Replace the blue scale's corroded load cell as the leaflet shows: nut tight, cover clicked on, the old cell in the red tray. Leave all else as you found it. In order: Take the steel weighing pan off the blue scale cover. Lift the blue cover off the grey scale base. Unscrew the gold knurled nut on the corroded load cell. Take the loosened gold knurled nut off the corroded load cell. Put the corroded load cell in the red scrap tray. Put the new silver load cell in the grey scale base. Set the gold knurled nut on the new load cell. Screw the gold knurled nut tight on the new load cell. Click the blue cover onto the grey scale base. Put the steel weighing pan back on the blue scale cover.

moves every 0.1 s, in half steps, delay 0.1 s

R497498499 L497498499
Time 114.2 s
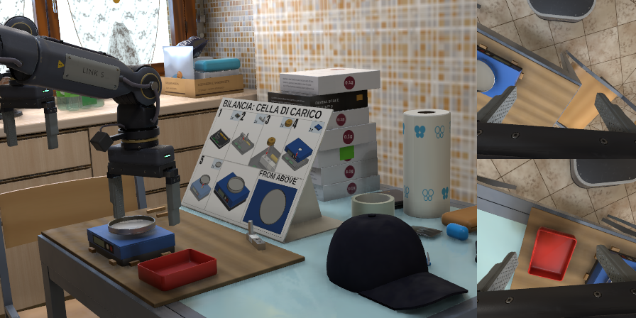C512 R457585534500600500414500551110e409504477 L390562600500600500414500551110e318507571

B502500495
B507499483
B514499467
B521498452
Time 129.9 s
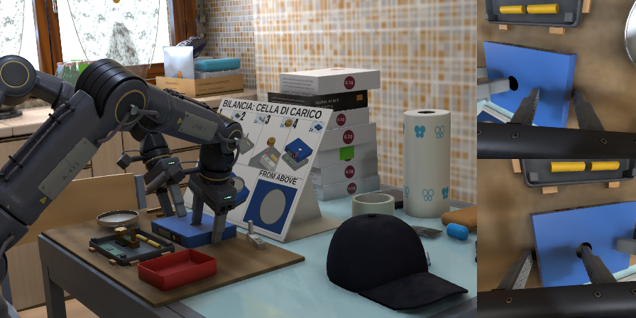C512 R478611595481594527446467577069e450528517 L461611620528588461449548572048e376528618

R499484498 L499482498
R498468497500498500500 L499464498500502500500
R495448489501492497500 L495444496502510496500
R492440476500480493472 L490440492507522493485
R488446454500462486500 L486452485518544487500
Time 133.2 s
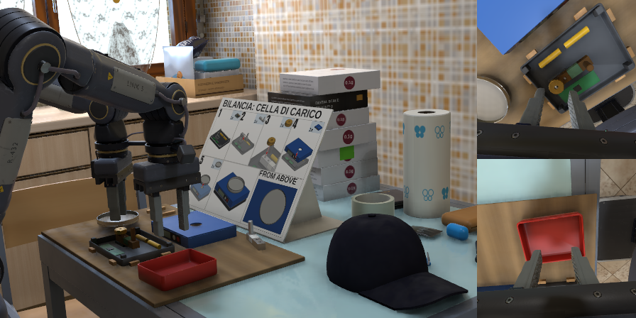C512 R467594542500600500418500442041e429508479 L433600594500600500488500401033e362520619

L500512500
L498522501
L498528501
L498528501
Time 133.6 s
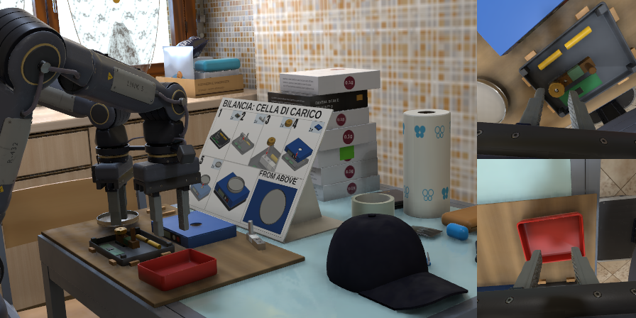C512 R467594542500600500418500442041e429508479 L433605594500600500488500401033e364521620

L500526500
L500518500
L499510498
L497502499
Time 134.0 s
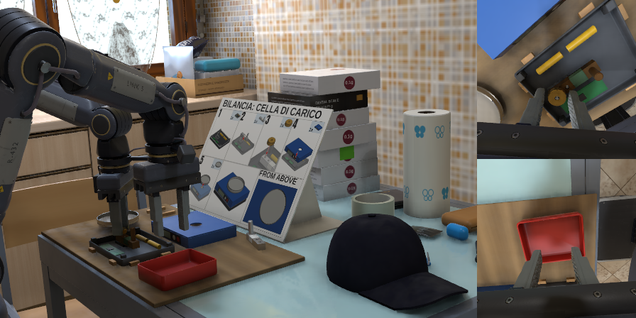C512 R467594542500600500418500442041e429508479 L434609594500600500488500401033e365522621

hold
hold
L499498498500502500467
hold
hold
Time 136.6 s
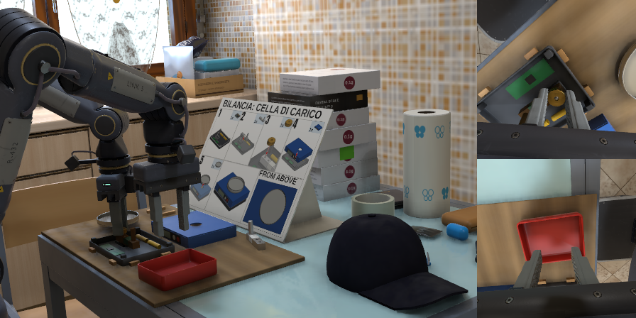C512 R467594542500600500418500442041e429508479 L433609594501600500492500600024e366510597

L498500501498386501500
L498500501498386501500
L498500501500390500500
L498500501500388500500
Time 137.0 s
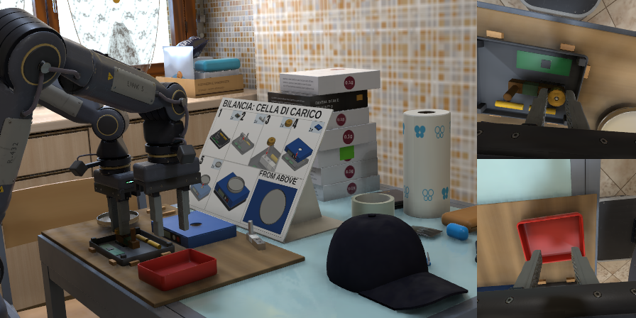C512 R467594542500600500418500442041e429508479 L433609594500600500422500563024e367508591

L498500501500386500500
L498500501502388499500e510496459
L498500501502386499500
L498500501500386500500
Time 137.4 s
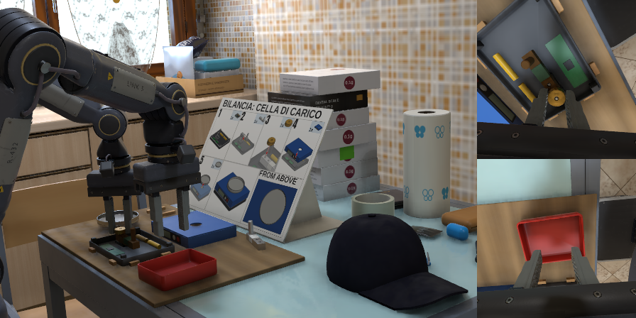C512 R467594542500600500418500442041e429508479 L433609594500600500403500476024e368507584

L498500501500386500500
L498500501500386500500
L498502501500390500500
L498502501500388500500
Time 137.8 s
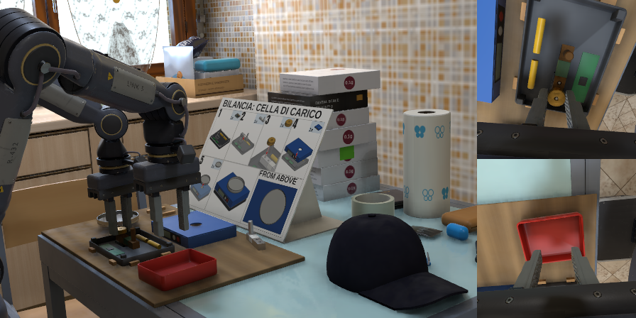C512 R467594542500600500418500442041e429508479 L433609594501600500451500413024e370507576

L498502501500386500500
L498502501501396502515
L498502501501430502509
L498502501500472500500e509506476
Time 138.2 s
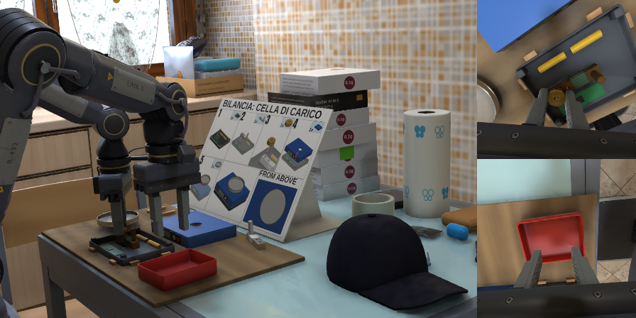C512 R467594542500600500418500442041e429508479 L434609594500600500510500401034e372508568

hold
L496498498500500500500
hold
hold
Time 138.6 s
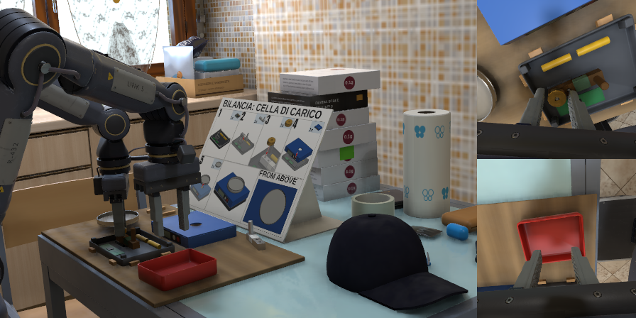C512 R467594542500600500418500442041e429508479 L433609594500600500511500401033e373509566

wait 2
L500500500500544500500
L500500500500590500500
L498498501500610500500
L496498500500614500500
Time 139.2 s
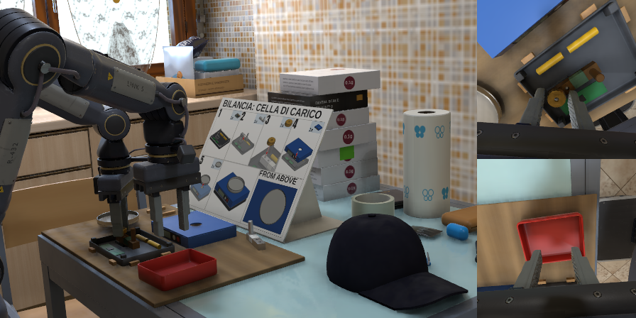C512 R467594542500600500418500442041e429508479 L434609594500600500470500405033e371508572

L497498499500612500500
L497500499500610500500
L499500498500612500500
L498498501499610498500
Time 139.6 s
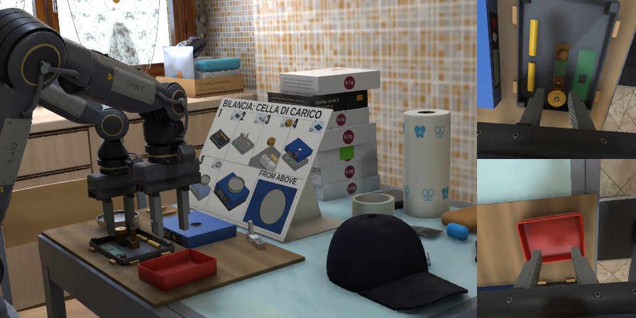C512 R467594542500600500418500442041e429508479 L433609594500600500406500465033e369507580

L498498501499612498500
L497498499500614500500
L497498499500610500500
L498498501500612500500
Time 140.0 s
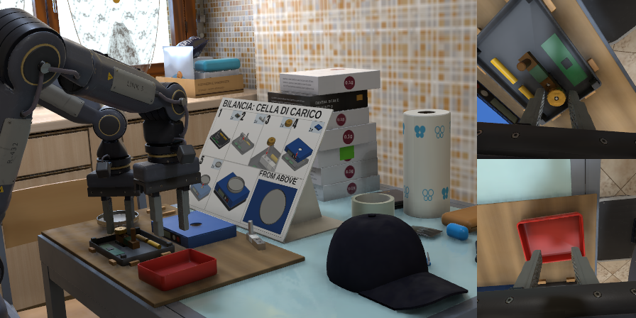C512 R467594542500600500418500442041e429508479 L433609594500600500410500544033e367508588

L498500501500614500500
L499500498500612500500
L499498498500610500500
L497498499500610500500
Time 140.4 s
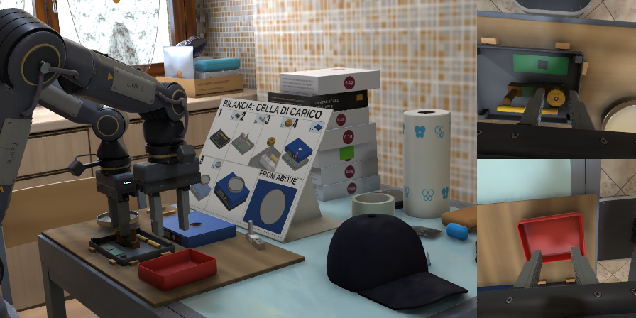C512 R467594542500600500418500442041e429508479 L434609594500600500461500592033e367509595

L497500499500612500500
L497500499500614500500
L497500499500612500500
L498498501500614500500
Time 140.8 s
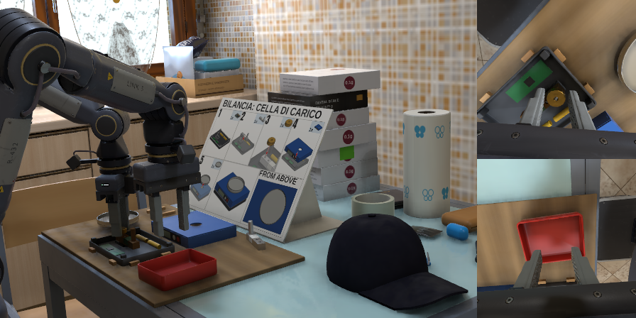C512 R467594542500600500418500442041e429508479 L433609594500600500540500592033e366511601

L498498501500612500500
L499498498502612499500
L499500498500612500500
L497500499500614500500
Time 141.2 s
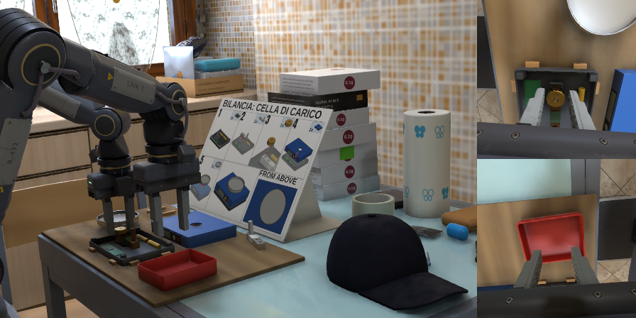C512 R467594542500600500418500442041e429508479 L433609594500600500597500525033e365513606

L498500501500614500500
L497498499500614500500
L499498498500612500500
L499500498499612498500
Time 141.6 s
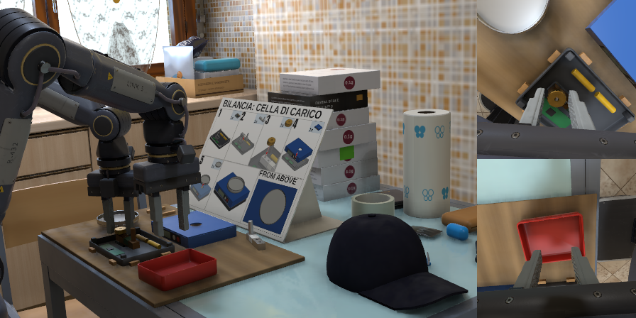C512 R467594542500600500418500442041e429508479 L433609594500600500590500455033e365516612

L497500499500614500500
L498498501500610500500
L500498500500612500500
L498500501500604500467
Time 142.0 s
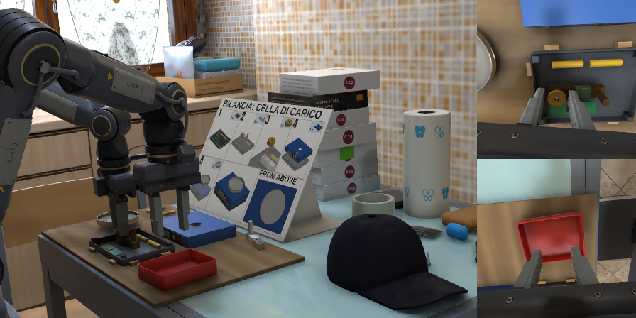C512 R467594542500600500418500442041e429508479 L434609594500600500520500402033e365520618

L497500499500572500500
L497498499500532500500
hold
hold
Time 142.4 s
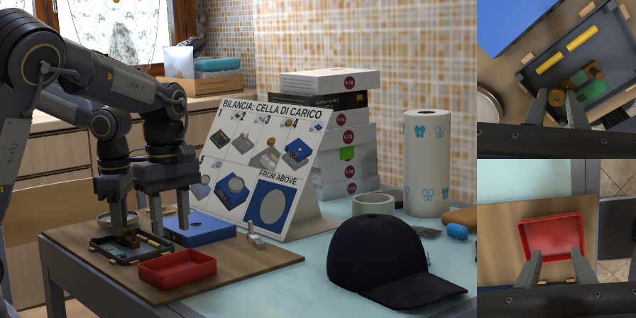C512 R467594542500600500418500442041e429508479 L433609594500600500487500401024e365522620

hold
hold
L498498501500454500500
L498498501500410500500
L498498501500388500500
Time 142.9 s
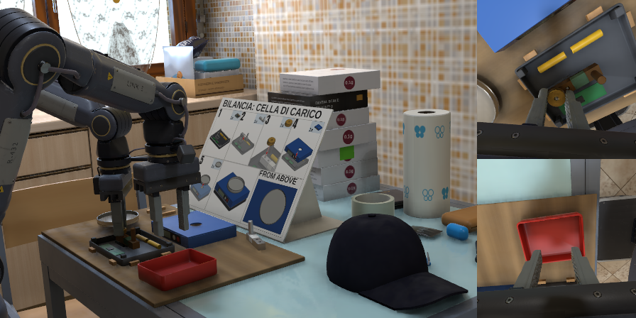C512 R467594542500600500418500442041e429508479 L433609594500600500527500404023e365520618

L498498501502386499500
L498498501502386499500
L498498501500384500500
L498498501500388500500
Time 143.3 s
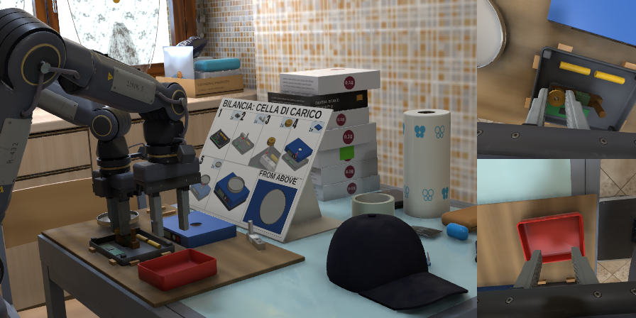C512 R467594542500600500418500442041e429508479 L433609594500600500584500445023e365516612

L498498501500386500500
L498500501500388500500
L498500501500388500500
L498500501500386500500
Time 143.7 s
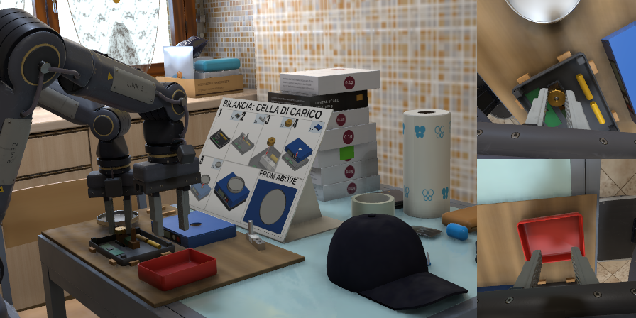C512 R467594542500600500418500442041e429508479 L433609594500600500597500523023e365514607

L498500501500386500500
L498500501500390500500
L498500501500386500500
L498500501500388500500
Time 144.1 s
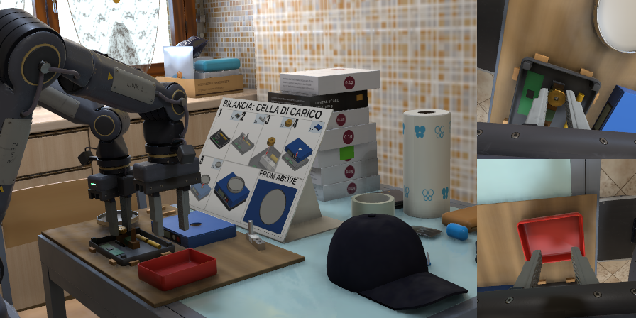C512 R467594542500600500418500442041e429508479 L434609594501600500549500587023e365511601

L498500501500390500500
L498500501500390500500
L497500499500390500500
L497500499500386500500
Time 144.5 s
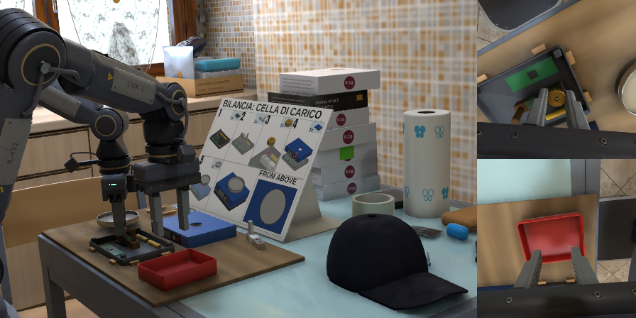C512 R467594542500600500418500442041e429508479 L434609594501600500472500596023e366509595

L497500499498386501500
L497500499498388501500
L497500499500388500500
L497500499500386500500
